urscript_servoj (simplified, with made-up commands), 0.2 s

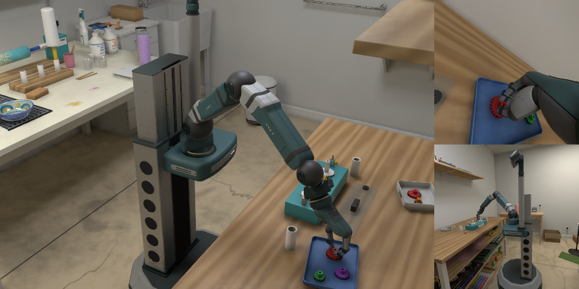R joints 25 40 83 19 0, 682 -269 31, 0 0 -100, 91 -42 0, 8, tips 15 33 125, 24 56 125, 7 58 125. Torso joints 486. Base. Camera 862 -1313 925, -42 77 -48, 88 48 0
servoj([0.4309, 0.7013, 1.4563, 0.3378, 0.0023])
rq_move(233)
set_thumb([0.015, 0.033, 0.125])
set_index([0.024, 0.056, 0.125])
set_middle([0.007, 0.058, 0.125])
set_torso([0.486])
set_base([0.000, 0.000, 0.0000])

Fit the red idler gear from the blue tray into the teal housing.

servoj([0.4303, 0.6934, 1.4523, 0.3502, 0.0027])
rq_move(255)
set_thumb([0.016, 0.048, 0.120])
set_index([0.023, 0.051, 0.123])
set_middle([0.006, 0.054, 0.123])
set_base([0.000, 0.000, 0.0001])
